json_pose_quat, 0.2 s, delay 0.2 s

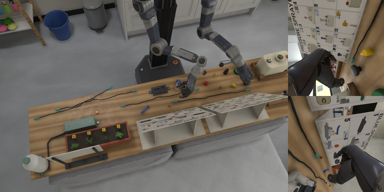R 542 -79 915, -5 -78 -63, 100 -6 -1, 39, tips 15 9 124, 16 83 125, 6 44 74, -10 40 66, -21 39 60. L 560 395 918, 10 70 -71, -99 15 1, 39, tips 15 -9 124, 16 -83 125, 6 -43 75, -10 -40 67, -21 -39 59. Base. Camera 1086 -462 2206, -40 11 -91, 24 97 1
{"right": {"position": [0.542, -0.079, 0.915], "rotation": [0.295, 0.655, 0.619, -0.316], "gripper": 0.039, "thumb": [0.015, 0.009, 0.124], "index": [0.016, 0.083, 0.125], "middle": [0.006, 0.044, 0.074], "ring": [-0.010, 0.040, 0.066], "little": [-0.021, 0.039, 0.060]}, "left": {"position": [0.560, 0.395, 0.918], "rotation": [0.288, -0.600, 0.703, 0.251], "gripper": 0.039, "thumb": [0.015, -0.009, 0.124], "index": [0.016, -0.083, 0.125], "middle": [0.006, -0.043, 0.075], "ring": [-0.010, -0.040, 0.067], "little": [-0.021, -0.039, 0.059]}, "base": [0.000, 0.000, 0.000]}

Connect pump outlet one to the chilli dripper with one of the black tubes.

{"right": {"position": [0.568, -0.079, 0.878], "rotation": [0.295, 0.657, 0.620, -0.312], "gripper": 0.016, "thumb": [0.015, 0.025, 0.124], "index": [0.016, 0.065, 0.125]}, "left": {"position": [0.601, 0.394, 0.880], "rotation": [0.291, -0.602, 0.701, 0.248], "gripper": 0.015, "thumb": [0.015, -0.026, 0.124], "index": [0.016, -0.064, 0.125], "ring": [-0.010, -0.040, 0.066], "little": [-0.022, -0.038, 0.060]}}
